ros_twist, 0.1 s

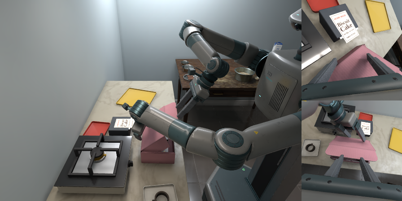R 575 15 229, 52 -6 -85, -11 -99 0, 60. L 745 -22 102, -6 -54 -84, -48 -72 50, 110. Base. Camera 754 684 740, -5 -83 -55, -100 7 -1

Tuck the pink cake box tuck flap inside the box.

right_twist: {linear: {x: -0.015, y: 0.003, z: -0.052}, angular: {x: -0.09, y: -0.33, z: 0.07}}
right_gripper: {position: 0.060}
left_twist: {linear: {x: 0.000, y: -0.003, z: 0.000}, angular: {x: 0.00, y: 0.00, z: 0.00}}
left_gripper: {position: 0.110}
cmd_vel: {linear: {x: 0.000, y: 0.000}, angular: {z: 0.00}}
